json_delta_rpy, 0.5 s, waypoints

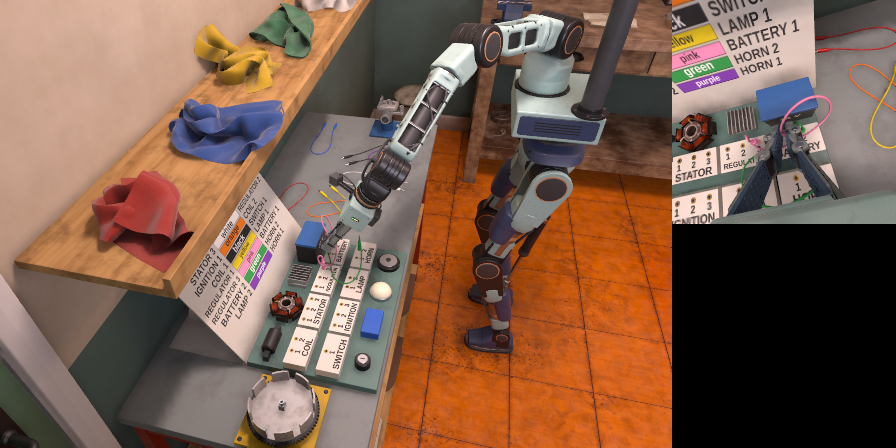R 512 569 876, 51 -1 -86, 0 -100 1, 8. Base. Camera 243 1424 1721, 21 -72 -66, -97 -25 -3

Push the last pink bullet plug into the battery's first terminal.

{"arm": {"position": {"x": -0.6, "y": 0.3, "z": -6.9}, "grip": 0.00}, "base": {"forward": 0.0, "left": 0.1, "turn_left": 0.0}}
